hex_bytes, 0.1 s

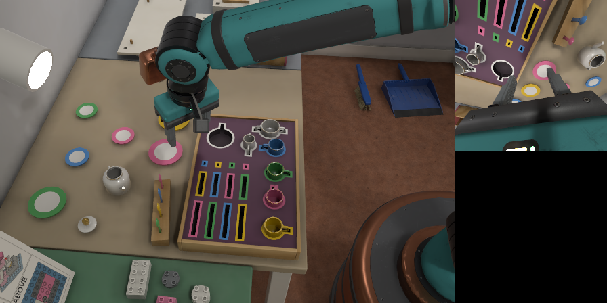R -82 630 578, -7 99 13, -84 1 -54, 63. Camera 731, 0 77 64, 100 0 0

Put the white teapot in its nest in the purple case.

7FF92E82283E7C48F86DC
